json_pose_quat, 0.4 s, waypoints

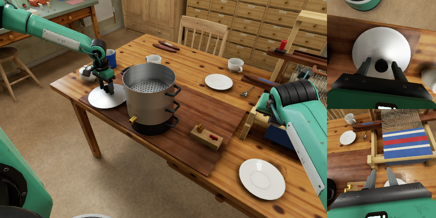R 720 -328 221, 61 12 -78, 18 -98 -1, 32. L 573 366 57, -1 0 -100, -4 100 0, 62. Base. Camera 161 -357 661, 55 48 -68, 65 -76 0
{"right": {"position": [0.720, -0.328, 0.221], "rotation": [0.034, -0.941, -0.082, -0.328], "gripper": 0.032}, "left": {"position": [0.573, 0.366, 0.057], "rotation": [0.004, 0.022, -1.000, -0.001], "gripper": 0.062}, "base": [0.000, 0.000, 0.000]}

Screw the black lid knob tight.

{"left": {"position": [0.574, 0.367, 0.058], "rotation": [0.006, 0.456, -0.890, -0.003]}}
